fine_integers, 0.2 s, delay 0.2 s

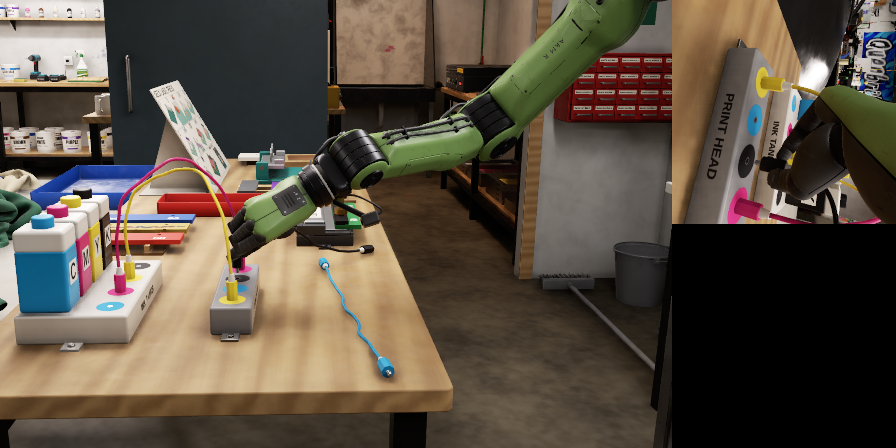R 519 -560 82, 11 -76 -64, 99 16 -2, 3, tips 16 34 124, 16 59 125, 7 45 63, -10 43 56. Base. Camera 1191 254 388, -71 -66 -24, -68 73 1
51943,-55957,8200,15340,18216,-7380,350,1606,3368,12411,1561,5946,12528,682,4490,6256,-994,4329,5600,0,0,0

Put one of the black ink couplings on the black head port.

51776,-55918,7797,14685,18313,-7123,0,1622,4289,12112,1656,5053,12233,679,4496,6254,-993,4336,5601,-2,0,0
